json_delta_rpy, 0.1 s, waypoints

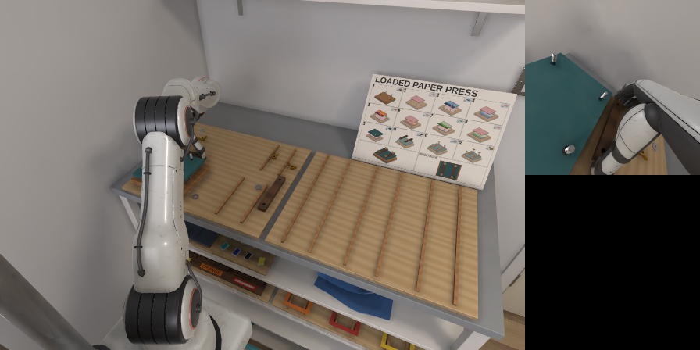R 621 409 29, 0 0 -100, -5 100 0, 136, tips 21 -20 172, 30 157 171, 6 157 172, -17 154 171, -40 151 143. Base. Camera -103 -316 742, 66 36 -66, 44 -90 -5

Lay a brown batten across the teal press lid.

{"arm": {"position": {"x": -0.9, "y": 11.9, "z": 65.2}, "rotation": {"roll": 0.2, "pitch": 0.0, "yaw": -12.3}, "thumb": {"thumb_x": 0.4, "thumb_y": 9.7, "thumb_z": 2.3}, "index": {"index_x": 0.3, "index_y": -5.6, "index_z": 1.5}, "middle": {"middle_x": 0.2, "middle_y": -4.1, "middle_z": 0.7}, "ring": {"ring_x": -0.1, "ring_y": 0.8, "ring_z": -0.8}, "little": {"little_x": 0.0, "little_y": 0.0, "little_z": 0.1}}, "base": {"forward": 0.0, "left": -0.1, "turn_left": 0.0}}
